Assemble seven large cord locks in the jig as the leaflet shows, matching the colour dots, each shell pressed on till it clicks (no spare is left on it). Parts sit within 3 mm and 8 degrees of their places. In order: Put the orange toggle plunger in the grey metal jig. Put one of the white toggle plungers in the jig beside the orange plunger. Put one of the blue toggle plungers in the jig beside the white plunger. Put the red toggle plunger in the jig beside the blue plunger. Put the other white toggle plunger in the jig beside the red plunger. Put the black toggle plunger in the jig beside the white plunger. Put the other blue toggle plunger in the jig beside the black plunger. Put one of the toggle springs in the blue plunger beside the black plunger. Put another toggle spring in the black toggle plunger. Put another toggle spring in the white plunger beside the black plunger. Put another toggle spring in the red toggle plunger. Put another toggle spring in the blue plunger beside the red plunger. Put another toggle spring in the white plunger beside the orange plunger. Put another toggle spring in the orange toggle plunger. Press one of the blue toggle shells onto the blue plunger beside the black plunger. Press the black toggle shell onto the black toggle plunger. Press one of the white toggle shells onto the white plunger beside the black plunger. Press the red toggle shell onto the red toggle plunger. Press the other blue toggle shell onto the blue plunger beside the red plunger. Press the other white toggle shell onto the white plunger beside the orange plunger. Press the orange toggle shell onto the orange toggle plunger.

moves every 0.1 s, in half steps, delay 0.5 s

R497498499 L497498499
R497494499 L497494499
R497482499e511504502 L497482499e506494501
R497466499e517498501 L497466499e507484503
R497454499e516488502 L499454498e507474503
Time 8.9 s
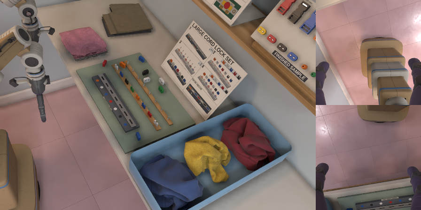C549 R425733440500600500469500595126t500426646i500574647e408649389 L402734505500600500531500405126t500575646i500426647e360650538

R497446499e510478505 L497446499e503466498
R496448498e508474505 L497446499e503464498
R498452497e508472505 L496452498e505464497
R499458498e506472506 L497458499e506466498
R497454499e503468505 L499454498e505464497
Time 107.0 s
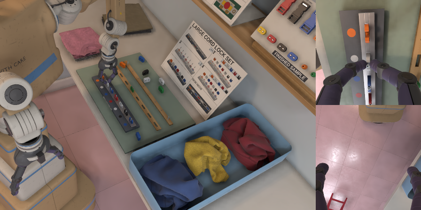C549 R449700352500600500562500579126t500426646i500574647e399624334 L476774518499600497585502553003t500510646i500490647e476657553

Lt500505499i500496498
Lt500506499i500494498
Lt500507499i500494499
Lt500503500i500496501
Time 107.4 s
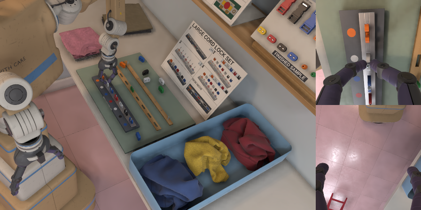C549 R449700352500600500562500579126t500426646i500574647e399624334 L476774518499600497585502553003t500510646i500490647e476657553

L498492501
L502476506502496499500i500499501
L507464519502488499500
L520470549500468500500
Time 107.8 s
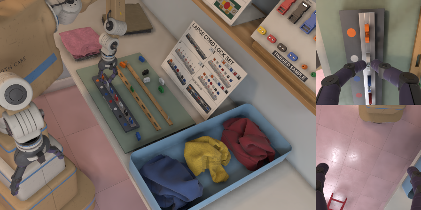C549 R449700352500600500562500579126t500426646i500574647e399624334 L476774518499600497585502553011t500515645i500487645e476657553

L534482575500450500500e448476519
L540492588502436499500
L540496584503432501500
L536498579503430501500
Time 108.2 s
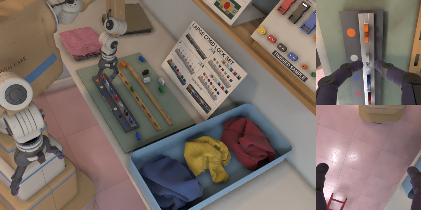C549 R449700352500600500562500579126t500426646i500574647e399624334 L477771519500600497583502555016t500517646i500484646e472655555

L537498576503428501500
L537498581503428501500
L537502581503434501500e501514502
L534510575502446499500
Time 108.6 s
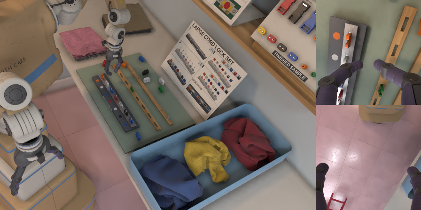C549 R449700353500600500562500579126t500426646i500574647e399624334 L484768534501600498558502582016t500517646i500484646e464650558

L526516559500460500500
L517518537502476499500
L507516515502490499500
L500508504502496499500
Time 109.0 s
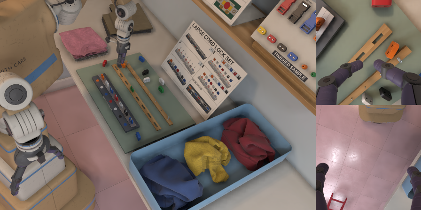C549 R449700352500600500562500579126t500426646i500574647e399625334 L493768551500600499510501600016t500517646i500484646e463652558

hold
L496498500
hold
hold
